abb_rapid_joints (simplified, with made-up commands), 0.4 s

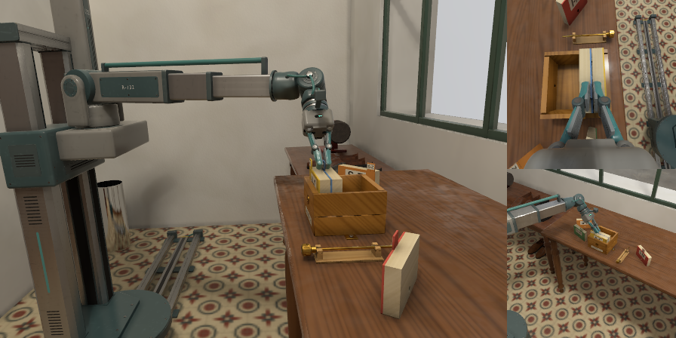R joints 20 88 118 152 -40 -75 -103, 740 -394 920, 1 -66 -75, -100 0 -1, 6. Torso joints 630. Camera 596 -1184 1090, -2 97 -22, 100 1 -5
MoveAbsJ [19.5,87.7,118.3,152.3,-39.7,-75.0,-103.3], v10, fine, tool0;
g_MoveTo 6.0;
Set_torso [630.4];

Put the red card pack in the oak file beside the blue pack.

MoveAbsJ [19.5,88.2,117.7,151.7,-39.7,-75.3,-103.5], v10, fine, tool0;
g_MoveTo 12.3;
